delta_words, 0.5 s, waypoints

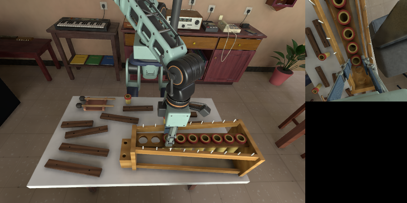R 83 463 288, -1 100 0, 3 0 -100, 39. Base. Camera 1376, 4 71 71, 100 -5 0

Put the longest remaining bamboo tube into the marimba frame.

R tipaway 0 open 15 B500500500
